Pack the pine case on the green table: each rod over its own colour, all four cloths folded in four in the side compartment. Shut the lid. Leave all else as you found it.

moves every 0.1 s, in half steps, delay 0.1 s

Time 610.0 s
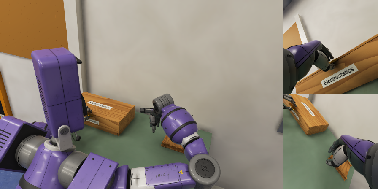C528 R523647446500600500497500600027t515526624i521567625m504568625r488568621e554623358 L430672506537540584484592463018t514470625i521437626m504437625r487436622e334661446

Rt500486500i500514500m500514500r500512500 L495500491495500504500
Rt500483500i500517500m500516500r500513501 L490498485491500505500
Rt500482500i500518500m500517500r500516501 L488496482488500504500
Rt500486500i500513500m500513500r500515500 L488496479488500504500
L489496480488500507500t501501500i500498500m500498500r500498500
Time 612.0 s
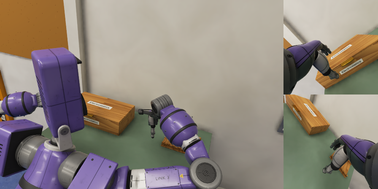C528 R521645441500600500497500600080t515499624i521594625m504594625r488594622e555623355 L412652500520589541459546421080t515501624i521406626m504406625r487405622e322636435

R497498493 L473464499479502509500
R497498493 L472462500480502511500
R495498491 L472462500480500511500
R497498490 L473464499480500511500
R498498491 L473466499480502511500
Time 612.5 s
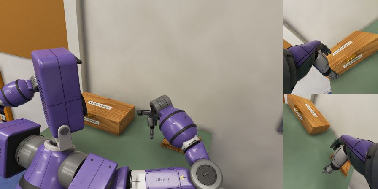C528 R520645439500600500497500600080t515499624i521594625m504594625r488594622e555624354 L404643499512596524455526415080t515501624i521406626m504406625r487405622e324635439

R498498494 L477472500483502508500
R496500495 L483480501488500507500
R497500497 L492488499494500505500
hold
L500500500
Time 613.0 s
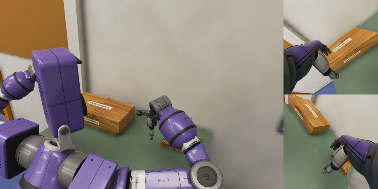C528 R519645437500600500497500600080t515499624i521594625m504594625r488594622e555624352 L399637498506599512452514413080t515501624i521406626m504406625r487405622e328635445

hold
hold
hold
hold
hold
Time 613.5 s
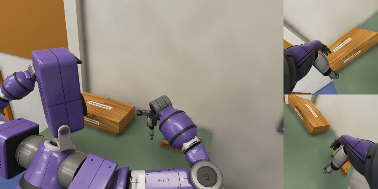C528 R519644437500600500497500600080t515499624i521594625m504594625r488594622e555624352 L399637498506599512452514413080t515501624i521406626m504406625r487405622e329635445

hold
hold
hold
hold
hold
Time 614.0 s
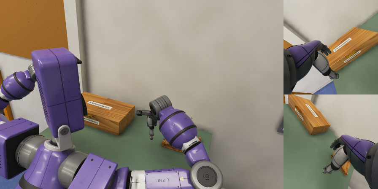C528 R519644437500600500497500600080t515499624i521594625m504594625r488594622e555624352 L399637498506599513452514413080t515501624i521406626m504406625r487405622e329635445

done
